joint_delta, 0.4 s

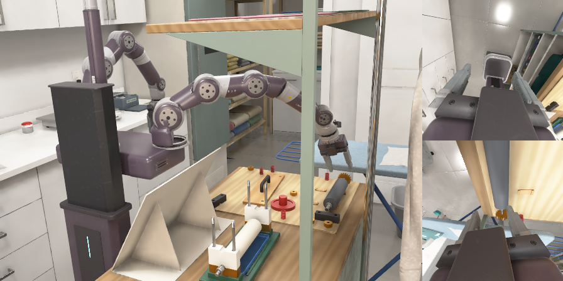R joints 58 59 17 49 11 34 110, 413 -706 126, 29 -26 -92, -4 96 -28, 61. L joints -8 25 20 100 0 35 8, 444 134 178, 0 0 -100, 0 -100 0, 94. Torso joints 766. Base. Camera -1117 -1024 693, 83 47 -28, 48 -88 -5

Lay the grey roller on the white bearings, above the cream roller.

R494547497469521483489500 B500500500
